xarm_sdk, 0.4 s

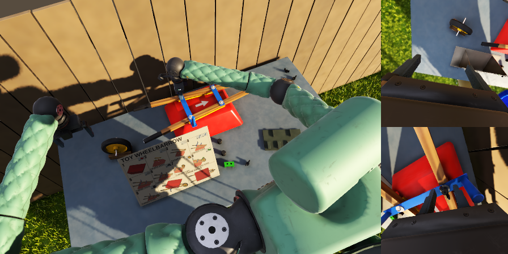R 853 114 161, 0 0 -100, 98 -22 0, 42. L 628 601 403, 0 0 -100, 0 -100 0, 110. Base. Camera -5 283 1303, 49 -11 -87, -35 -93 -8
right.set_servo_cartesian([853.1, 113.8, 161.3, -180.0, 0.0, 77.4])
right.set_gripper_position(321)
left.set_servo_cartesian([627.9, 601.4, 403.4, -180.0, 0.1, 0.0])
left.set_gripper_position(850)
base.move(0.0, 0.0, 0.0)

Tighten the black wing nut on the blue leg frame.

right.set_servo_cartesian([853.6, 114.0, 166.5, -179.9, 0.1, 89.7])
right.set_gripper_position(322)
left.set_servo_cartesian([628.1, 601.5, 403.2, -180.0, 0.1, 0.0])
